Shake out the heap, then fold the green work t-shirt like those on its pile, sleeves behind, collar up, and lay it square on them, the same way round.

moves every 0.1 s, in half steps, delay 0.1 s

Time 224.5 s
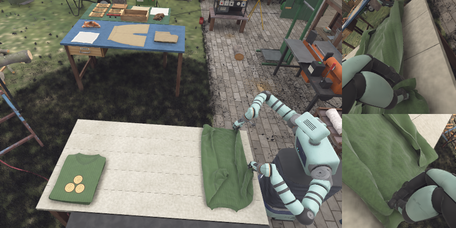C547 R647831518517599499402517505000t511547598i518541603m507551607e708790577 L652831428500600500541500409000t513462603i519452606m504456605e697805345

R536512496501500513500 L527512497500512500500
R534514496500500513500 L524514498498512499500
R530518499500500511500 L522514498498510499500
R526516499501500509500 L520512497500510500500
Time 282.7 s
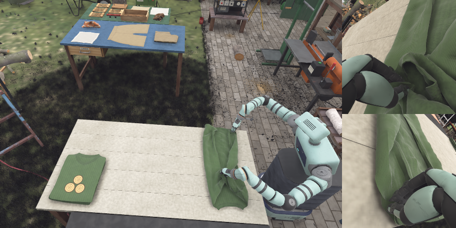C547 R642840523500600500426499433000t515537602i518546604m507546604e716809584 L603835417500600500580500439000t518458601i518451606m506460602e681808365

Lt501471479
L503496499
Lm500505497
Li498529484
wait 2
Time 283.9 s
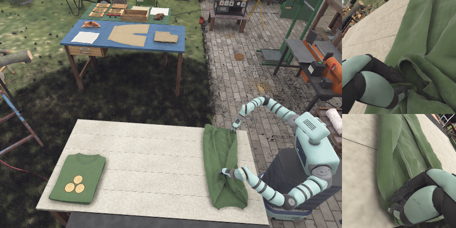C547 R642840523500600500426499433000t514535603i518548605m505547604e716809584 L603835417500600500579500439000t517462602i519451606m504457603e681808365

Ri499505501m498505502 Lt495513502i499497500m499491502
Rt499491501i500506500m499506501 Lt498513501i499493501m499489501
Rt500498500i500502500m500502500 Lt500503500i500498500m500497500
R502496501t500496500i500505500m501505500 Lt501505500i500493500m500492499
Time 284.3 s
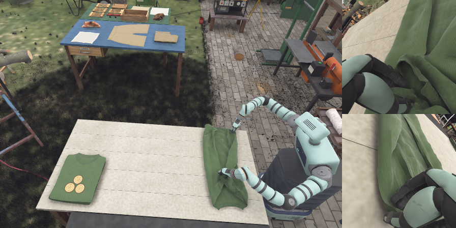C547 R642840523500600500426499433018t512523605i517554605m503554606e716809584 L603835417500600500579500439020t512477605i517446606m503444606e681808366

Rt501500500i500501500m500502500 Lt501500500i500498500m500497499
R503496499t500495500i500506500m500506500 L504496500t501506500i500493500m500491499
R503496499t500499500i500501500m500502500 Lt500503500i500498500m500496500
R503496499503502499500t500494500i500506500m500506500 L503496499t500508500i500493500m501491500
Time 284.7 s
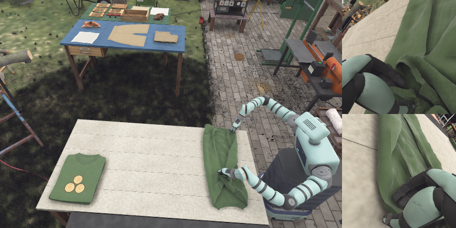C547 R642840523500600500426499433024t513521605i518558606m503558606e716809584 L603835417500600500579500439028t513480604i517441605m503438605e681808365

Rt500498500i500501500m500501500 Lt500503500i500497500m501496500
R503494499500500500500t500493500i500506500m500506500 Lt500507500i500492500m500494500
Rt500499500i500501500m500501500 Lt500503500i500497500m500501500
Rt500494500i500506500m500507500 Lt500508500i500493500m500496500
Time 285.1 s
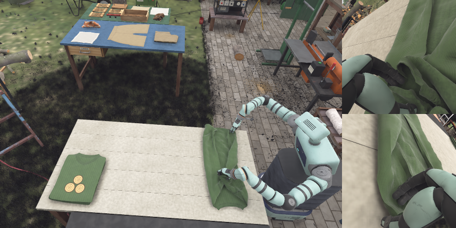C547 R642840523500600501426501433033t512517605i518562606m503562606e715808584 L603835417500600500579500439040t512486604i517435605m504432605e681808365

Rt500495500i500505500 L503496499t500508500i500493500m500495501
hold
hold
Rm500501500 Lm500499500
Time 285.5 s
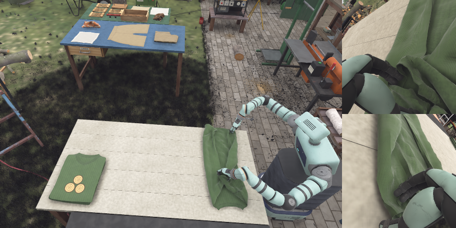C547 R642840523500600500426500433043t512511605i518567606m503567606e715808584 L603835417500600500579500439054t512494604i517427605m504427606e681808365

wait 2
R502492501 L503494499
R502484501 L502482501m499499499
R503474499 L500470500
R504470500 L500466500
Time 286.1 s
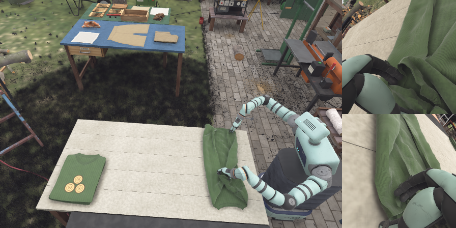C547 R642838523500600500426500433044t512511605i518567606m503568606e715807584 L603833417500600500579500439054t512494604i517427605m503427605e681807366

R504470501 L500466500
R502470501 L499466502m500500501
R502470501 L499466502
R504470501 L500466500
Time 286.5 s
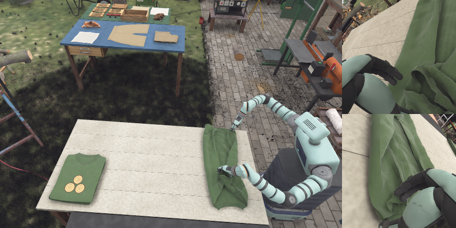C547 R643832523500600500426500433044t512511605i518567606m503568606e715805584 L602826418500600500579500439055t512494604i517427605m503426605e680804367

R504472501 L500468500
R503480499 L502478501
hold
R503498499
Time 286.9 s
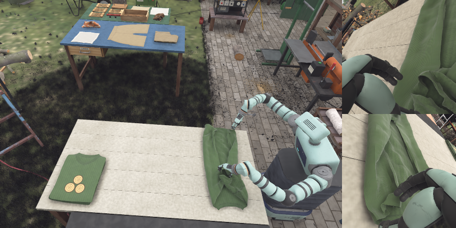C547 R643827523500600500426500433044t512511605i518568606m503568606e715802583 L601821418500600500579500439055t512494604i517427605m503427606e679801369

hold
hold
hold
R503486499500502500500 L505484498
R504474500500504500500 L510472497502498501500
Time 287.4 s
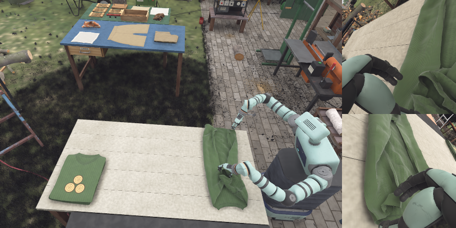C547 R643827523500600500426500433044t512511605i518568606m503568606e715802583 L601821418500600500579500439055t512494604i517427605m503427606e679801369

R507462498500504500500 L515460495
R508454497499506502500 L518452492499496502500
R507450498499508502500 L519446490499494502500
R510446497500508500500 L523444490500494500500
